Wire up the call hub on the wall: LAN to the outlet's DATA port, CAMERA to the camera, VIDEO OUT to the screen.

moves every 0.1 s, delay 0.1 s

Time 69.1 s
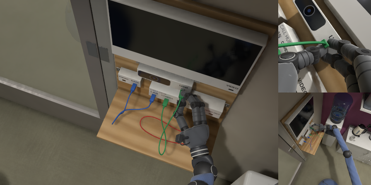C565 R541784378478485596559419501000t500493674i515514678m485502674e457815247

hold
hold
hold
R495499505498507501500
R494499504496513501500
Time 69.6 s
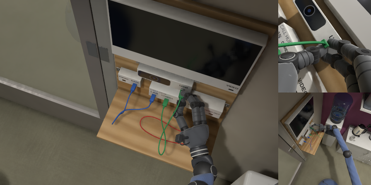C565 R541784378482486597559420500000t500493674i515514678m485502674e458821244

R495499502496517501500
R495498502496518502500
R496499503496519502500
R496499503496519502500
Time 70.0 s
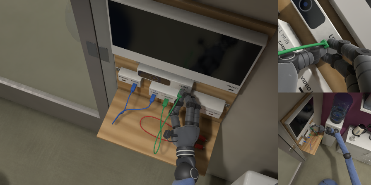C565 R540784378507492599560420490000t500493674i515514678m485502674e456842235

R498499502497513502500
R500499502499505501500
R502500503501496500500
R503501503503489499500
